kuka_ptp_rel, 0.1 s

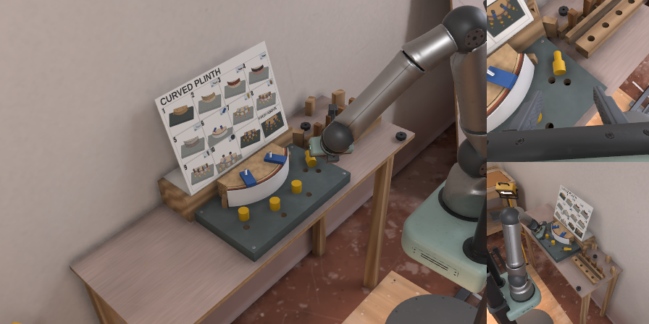R joints -47 11 5 127 -53 59 -51, 392 199 1015, 51 -44 -74, -66 -75 -1, 68. Torso joints 506. Base. Camera -337 1166 1958, 58 -52 -63, -71 -70 -7

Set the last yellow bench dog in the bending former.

PTP_REL {A1 -0.94, A2 0.53, A3 -0.24, A4 0.03, A5 -1.13, A6 0.24, A7 0.68}
